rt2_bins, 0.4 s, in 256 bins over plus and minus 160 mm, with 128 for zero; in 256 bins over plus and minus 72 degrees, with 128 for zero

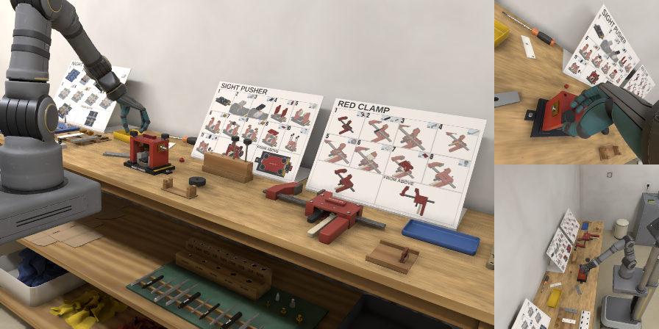R 449 100 123, -1 0 -100, 84 -55 -1, 28, tips 12 19 104, 20 60 106, 5 60 105. Base. Camera -444 -924 422, 80 53 -28, 57 -82 7

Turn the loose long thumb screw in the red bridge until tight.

0 127 129 128 128 129 175 165 128 128 128 128 128 128 128 128 128 128 128 128
